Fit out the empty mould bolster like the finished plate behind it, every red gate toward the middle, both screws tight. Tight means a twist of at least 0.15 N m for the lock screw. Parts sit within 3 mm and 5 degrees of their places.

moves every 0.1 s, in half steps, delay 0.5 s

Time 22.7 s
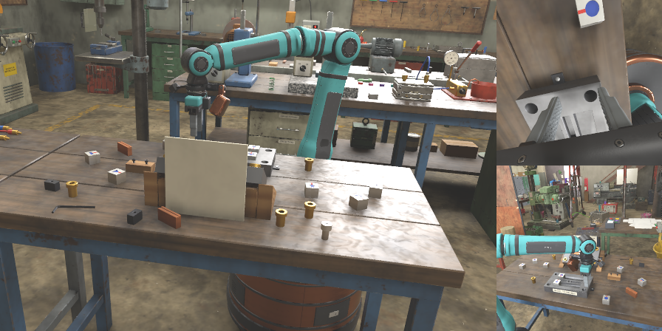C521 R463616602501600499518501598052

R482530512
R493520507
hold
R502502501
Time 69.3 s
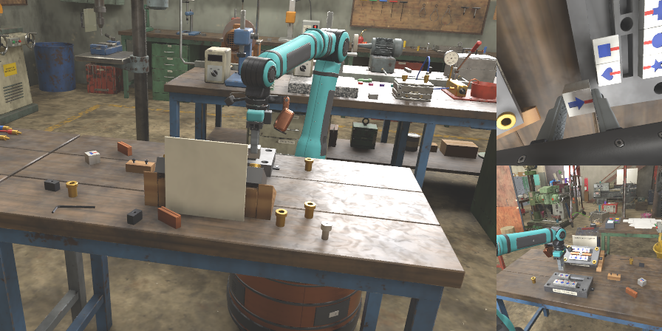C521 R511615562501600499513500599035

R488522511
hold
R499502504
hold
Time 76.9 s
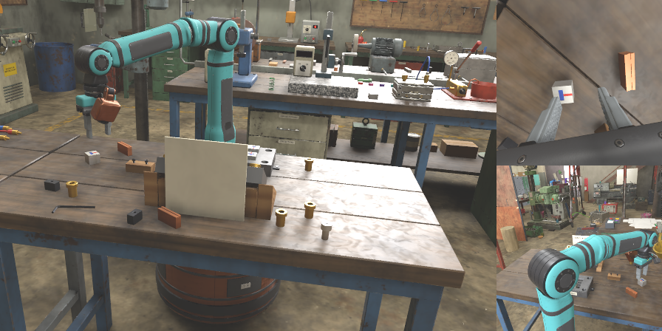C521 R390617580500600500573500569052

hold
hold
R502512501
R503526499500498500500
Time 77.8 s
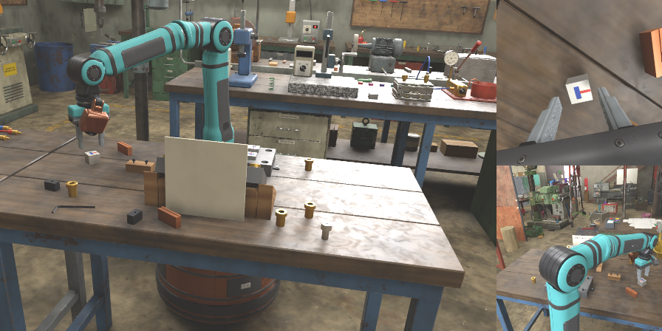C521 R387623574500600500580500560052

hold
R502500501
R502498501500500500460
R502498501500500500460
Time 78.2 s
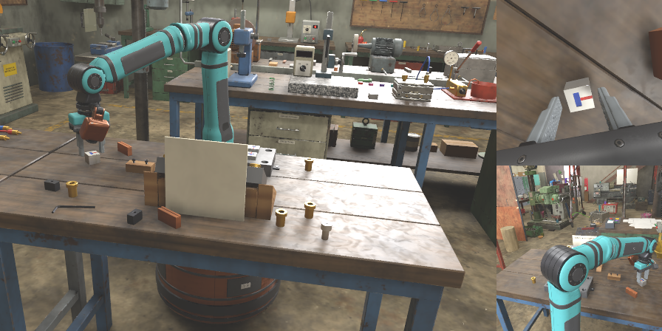C521 R387629574500600500579500561052

R502498501500500500460
R502498501500500500490
R502498501500500500490
R502498501500500500490
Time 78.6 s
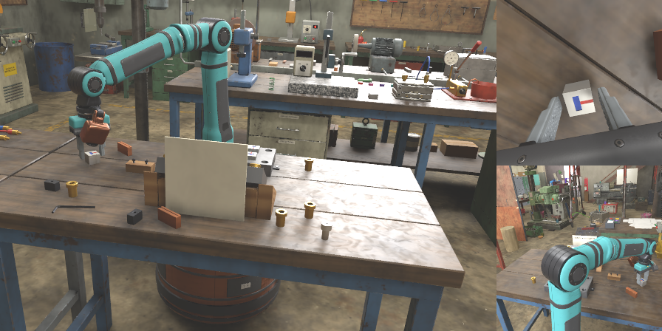C521 R387631574500600500579500561052

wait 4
R506472502
R515450503500498500500
R537436503500492500500
R564440505500486500500
R596454505500480500500
R622468505500474500500
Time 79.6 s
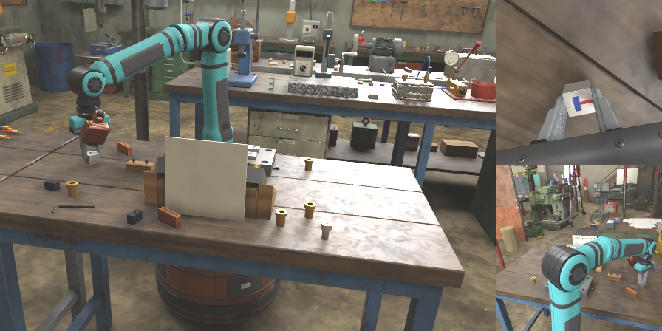C521 R387631574500600500579500561035

R643474507498470499500
R655478506498466499500
R661478508498466499500
R664480507501464498500
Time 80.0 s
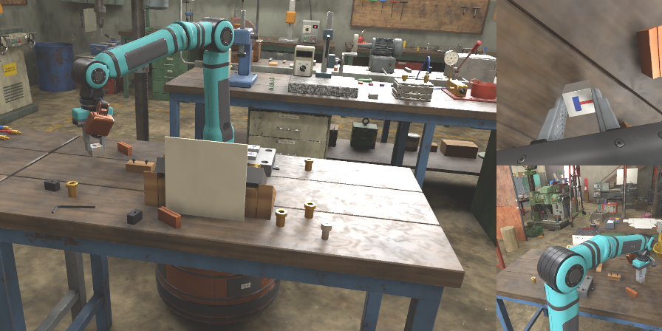C521 R391624574500600500577500564035

R666478508501464498500
R664478507501464498500
R666478508499464497500
R666480508499464497500
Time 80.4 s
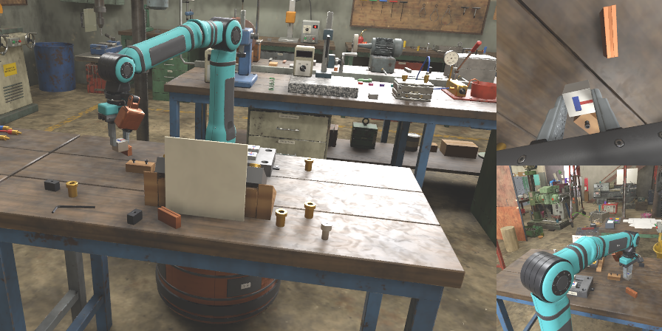C521 R412619575499600500566500575035

R661480508499466497500
R654480508499468497500
R635482507499472497500
R615486505499476497500
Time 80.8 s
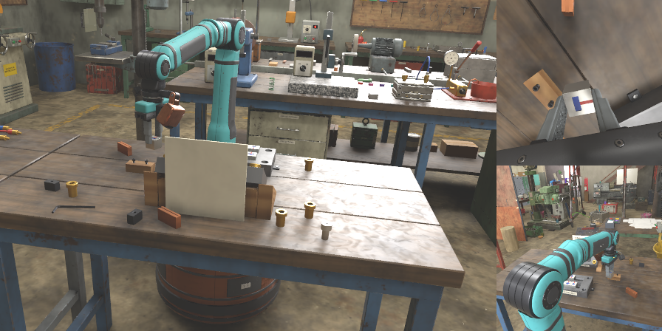C521 R438616576499600500550500587035

R591494504501480498500
R570504504500484500500
R548516504500488500500
R529526503
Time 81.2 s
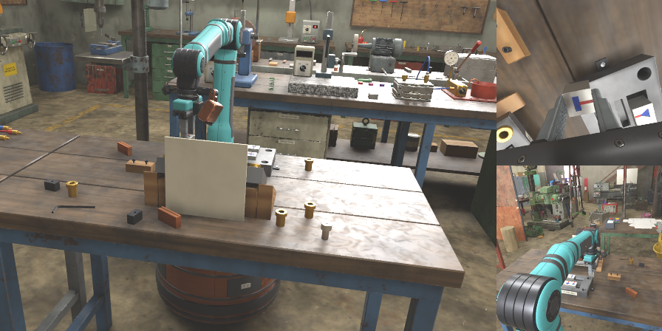C521 R464614577499600500532500595035

R516522501
hold
hold
R501498503
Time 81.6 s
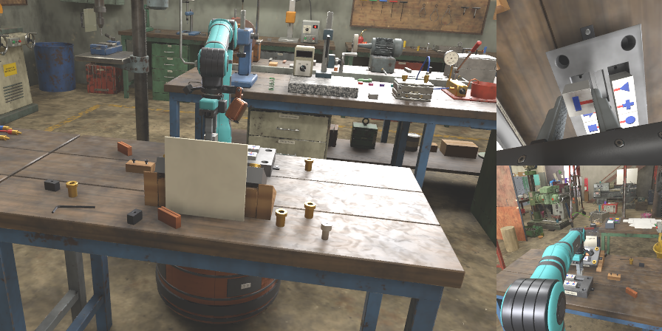C521 R481613577500600500520500598035

hold
hold
hold
R501508503
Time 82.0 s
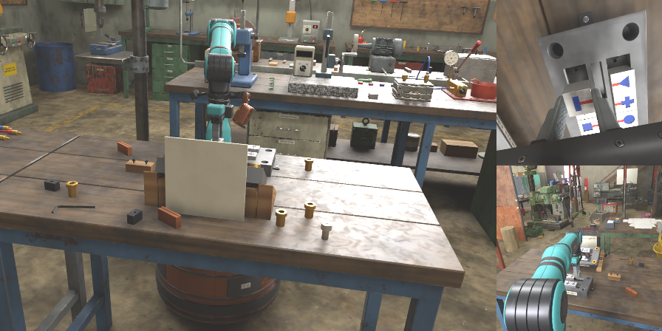C521 R485617578500600500517500598035

R501520503
R501524503
R499518502
R499512502
R499510502
R502514501
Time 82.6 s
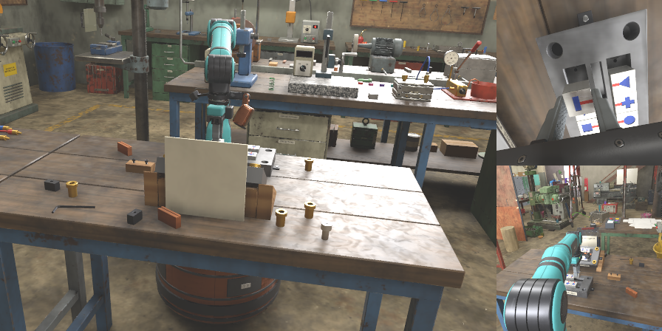C521 R485617578500600500517500598035

R503516502
R503518502
R502516501
hold
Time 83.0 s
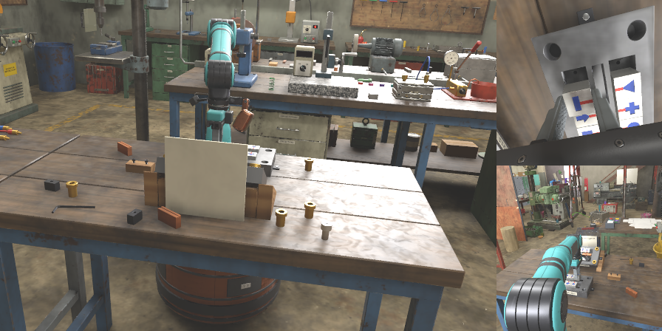C521 R485621578500600500517500598035

hold
R501498503
hold
hold
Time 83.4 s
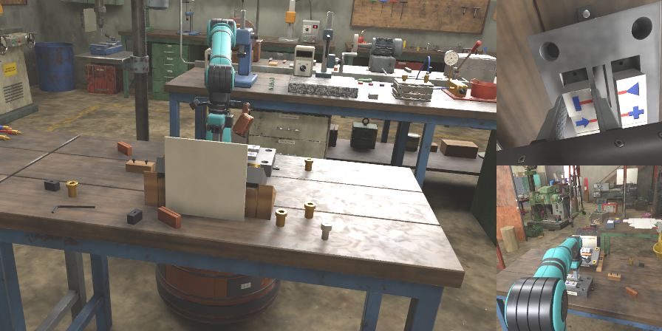C521 R485624578500600500517500598035

hold
R501500503500498500510
R501500503500498500508
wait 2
R500494500
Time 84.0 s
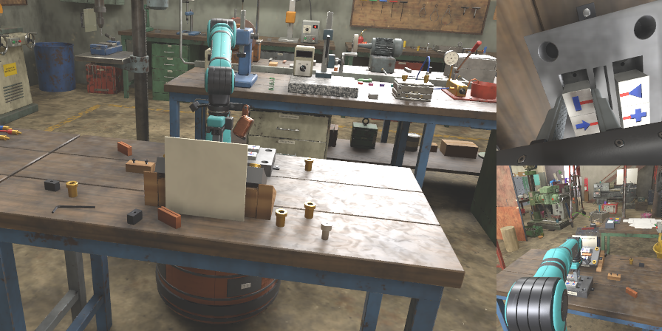C521 R485626578500600500517500598035

R499472502
R496450499500502500500
R481436492500510500500
R464438483500518500509
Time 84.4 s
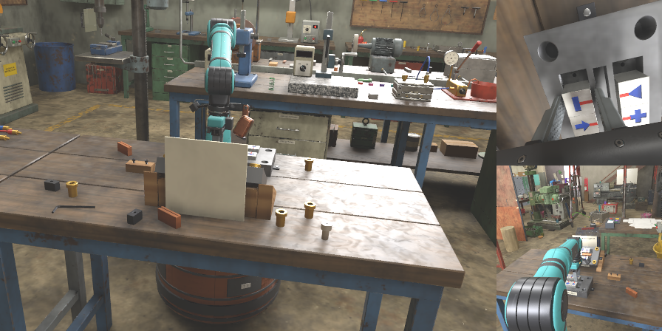C521 R485626578500600500517500599043

R438458470500530500500
R417478458500538500500
R392494446500550500500
R372502435500560500500
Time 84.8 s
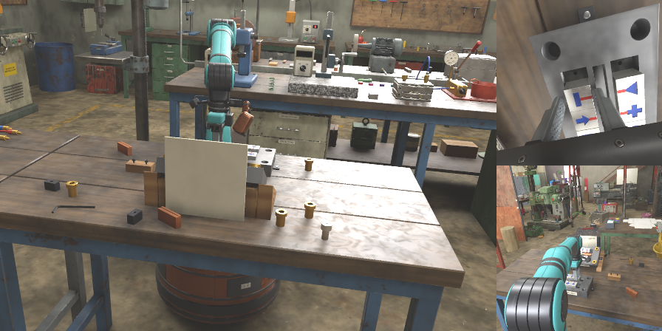C521 R485621578500600500517500599043

R359504431500566500500
R354506427499568502500
R351506428499568502500
R349506427499570502500
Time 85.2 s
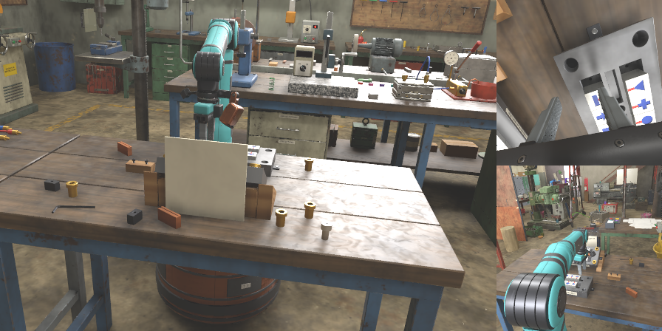C521 R475615572500600500533500594052

R349506427499570502500
R350506425501570503500
R350506425501568503500
R350506425501568503500
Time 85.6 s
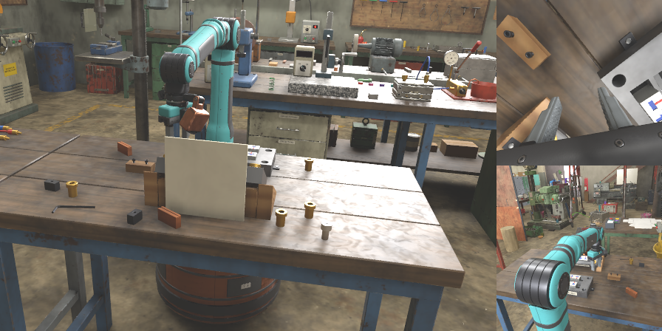C521 R456616562501600500560499580052

R350506425501568503500
R352504426499570502500
R354504427499568502500
R357506430499566502500
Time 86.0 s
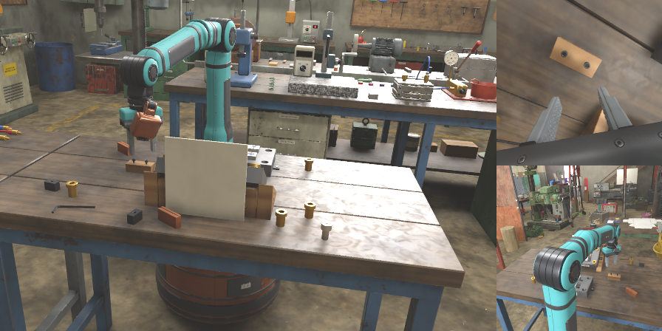C521 R429617549501600500589499546052

R371506437501560503500
R390506445501552503500
R414508456501542503500
R434514465499532502500
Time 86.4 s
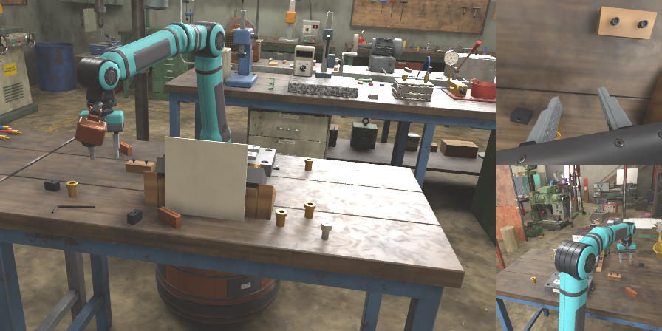C521 R405618536501600500600499510052

R455524477499522502500
R473532486
R487526494499506502500
hold
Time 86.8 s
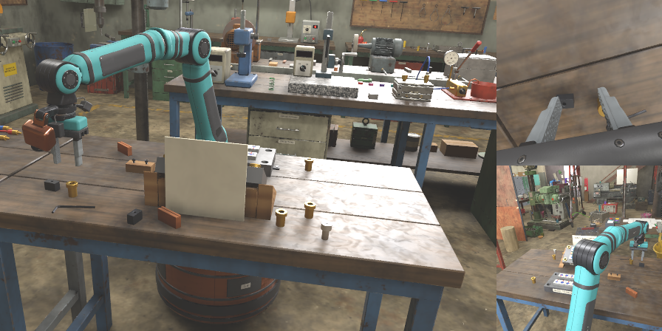C521 R384619526501600500597499477052

R500502500
hold
hold
R500516500500498500500
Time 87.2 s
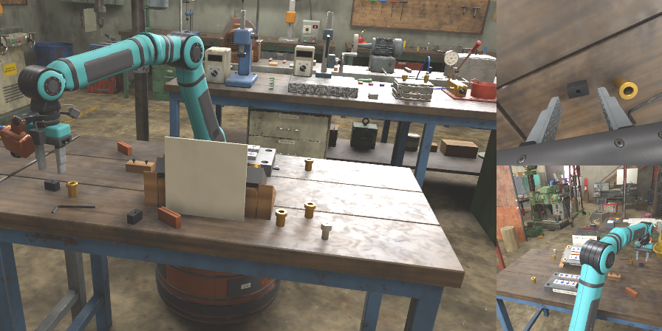C521 R377623522500600500594500465052

R498532499500496500500
R498542499
R501536498
R502520501
hold
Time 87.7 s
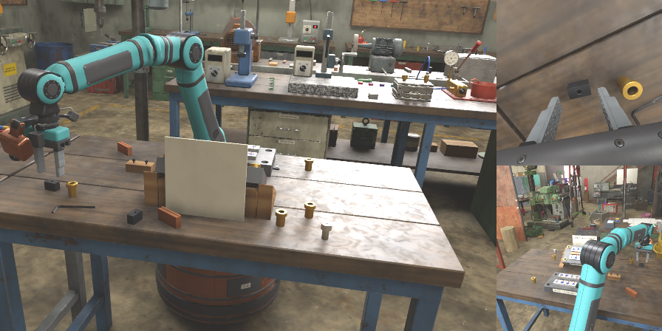C521 R376625522500600500593500465052

R502502501
R502498501500500500460
R502498501500500500460
R502498501500500500460
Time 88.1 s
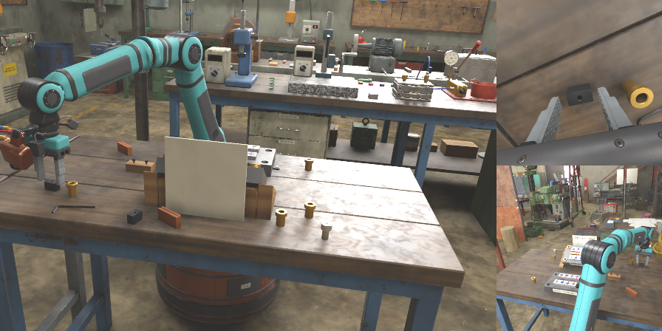C521 R376631522500600500594500466052

R502498501500500500490
R502498501500500500490
R502498501500500500490
hold
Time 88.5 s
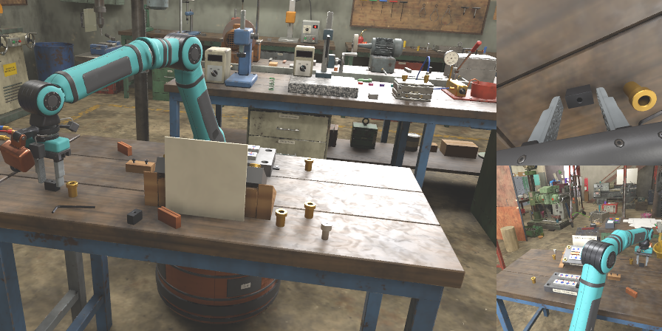C521 R376632522500600500594500466037

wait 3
R507472504
R513448509500504500500
R533436522499512502500
R554442539499520502500
R580458557500530500500
R602472571500538500500
R620480584500544500500
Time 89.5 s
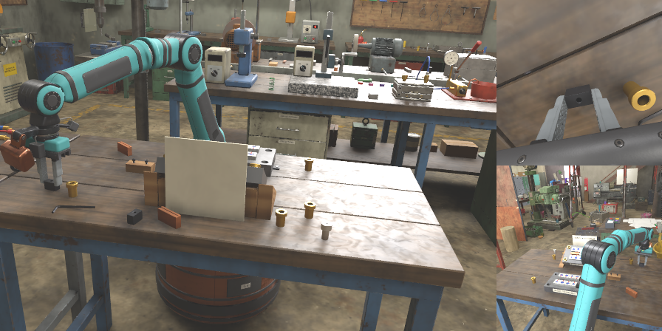C521 R376631522500600500594500466035

R630482593500548500500
R637482598501550498500
R638482599501552498500
R638484599501552498500
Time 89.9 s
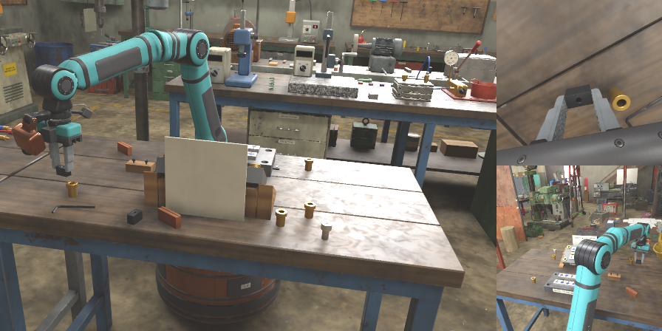C521 R385622528500600500589500455035

R637484600500552500500
R637484600500552500500
R637482600501552498500
R637482598501552498500
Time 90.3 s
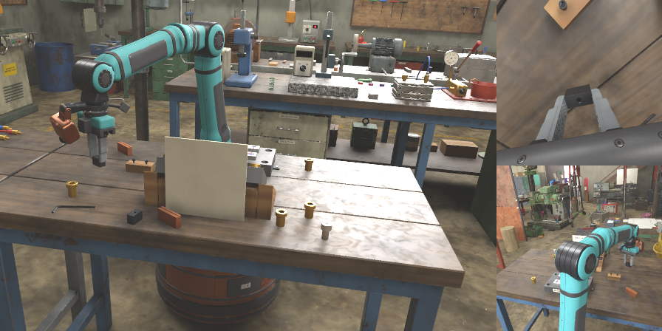C521 R405620542500600500574500433035

R637482598501552498500
R638484599501552498500
R638482599501552498500
R634484598501552498500
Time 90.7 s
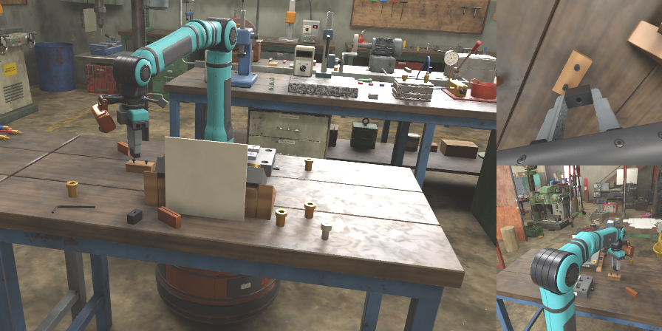C521 R427618558499600500552500414035

R630484593500550500500
R614486585499544497500
R599488572499538497500
R577494557499530497500
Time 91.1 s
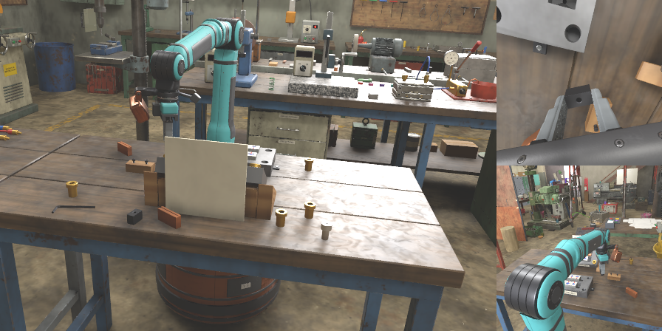C521 R449615574499600500524500403035

R560502543501522498500
R543516529501514498500
R528526519501510498500
R515524510
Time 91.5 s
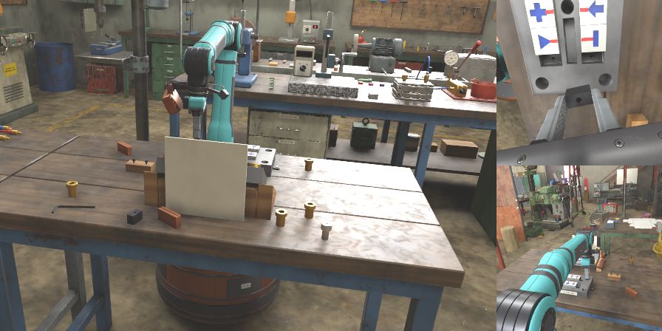C521 R470613588499600500497500400035

R507514504500502500500
hold
hold
hold
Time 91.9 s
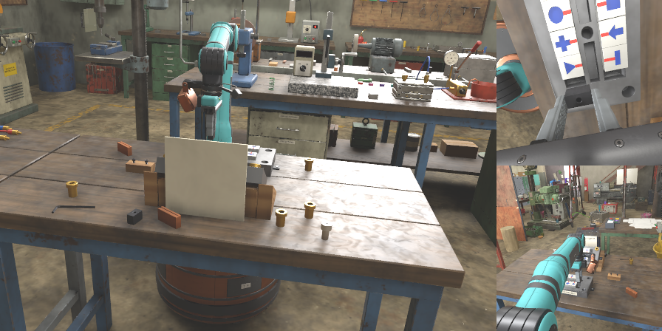C521 R479615595500600500485500401035

R502502501506500499500
R503506502511500498500
R504512501517500497500
R503516499517500497500
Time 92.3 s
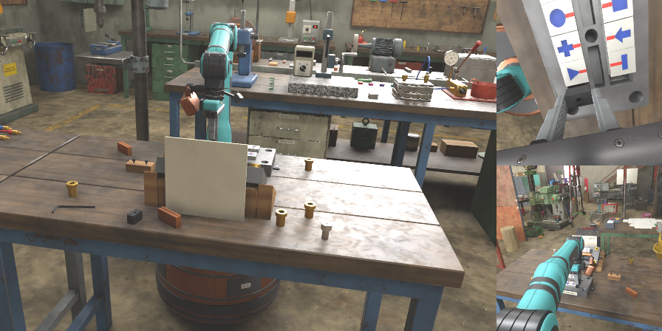C521 R480618596500600500483500401035

R503516499513500499500
R502514501
hold
R501504503
R500500500
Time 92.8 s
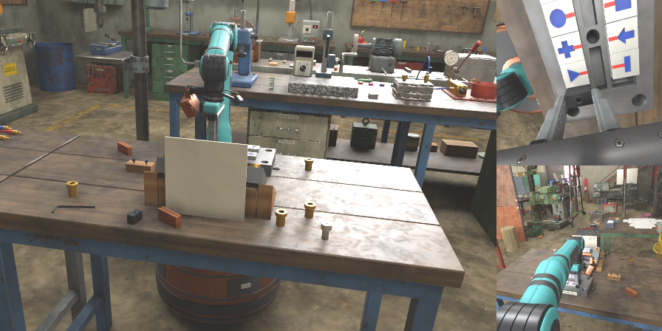C521 R481619596501600506483506402035

R501500498
R501500498497500501500
R500500500496500499500
R501502503490500500500
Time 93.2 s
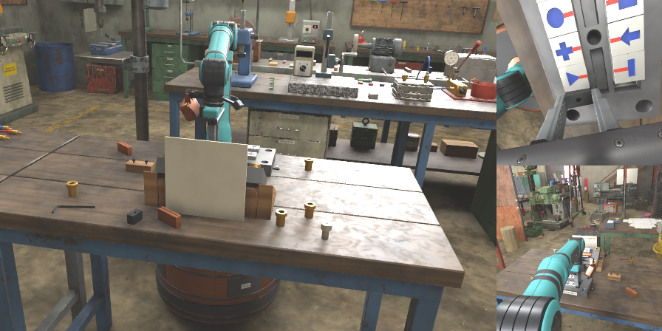C521 R481621596501599511483511402035

R501502503487500501500
R501502503486500503500
R499502504486500503500
R501500503489500502500
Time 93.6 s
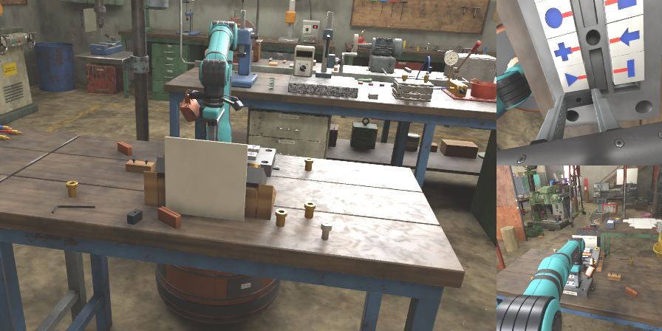C521 R481622595501599511483511402035

R501500503
hold
hold
hold
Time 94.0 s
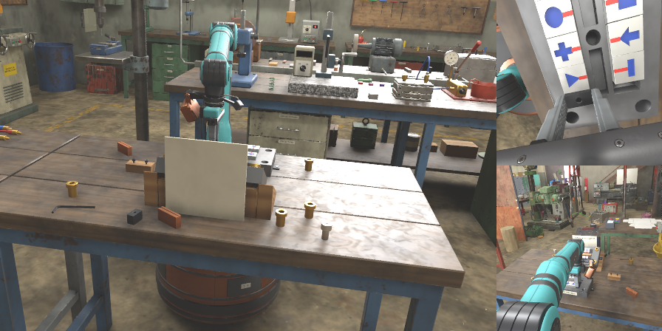C521 R481623596501600504483504402035

R501504503
R501512503
R501516503
R501514503
hold
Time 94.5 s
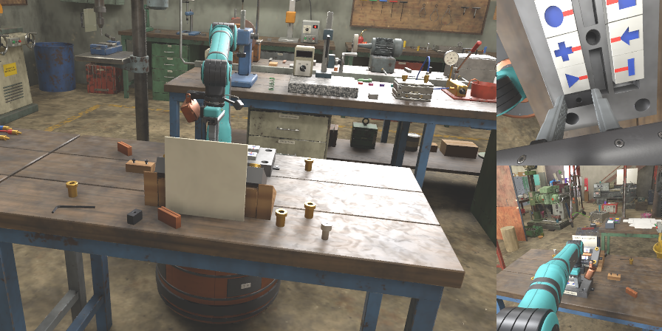C521 R481623596500600500483500401035

hold
hold
hold
R501498503500500500510
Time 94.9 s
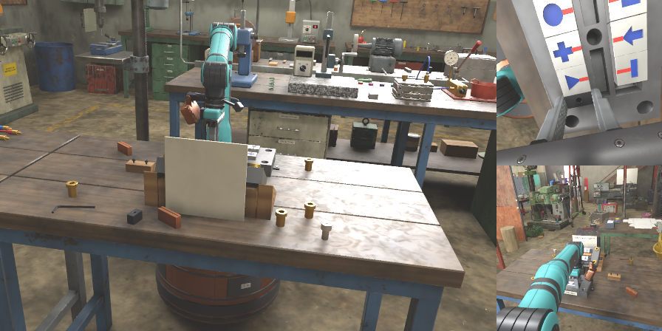C521 R481625596500600500483500401035

R501498503500500500508
hold
hold
R500482500
R499454497
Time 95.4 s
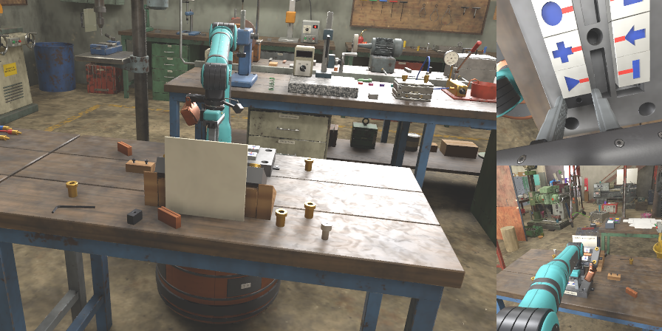C521 R481626596500600500483500401035

R494428484500502500500
R487412462
R475414430500504500509
R465420399500506500500
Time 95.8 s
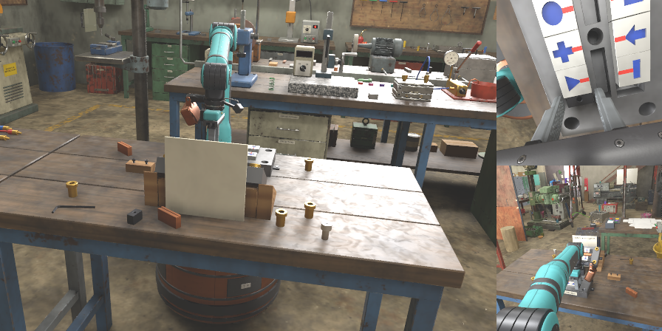C521 R481626596500600500483500401043

R456426376500508500500
R451428363500510500500
R448430356500510500500
R447434353500510500500
